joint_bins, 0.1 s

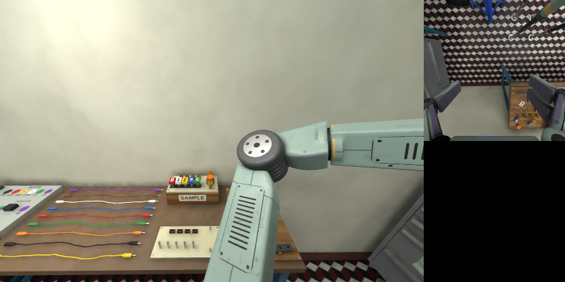R joints 14 117 67 99 58 106 57, 360 -409 276, 0 0 -100, 0 100 0, 120. Torso joints 618. Base. Head 1 25. Camera 248 2 573, 91 2 -42, 2 -100 0

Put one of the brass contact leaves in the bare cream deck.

128 128 128 128 128 128 128 255 122 128 128 128 128 128
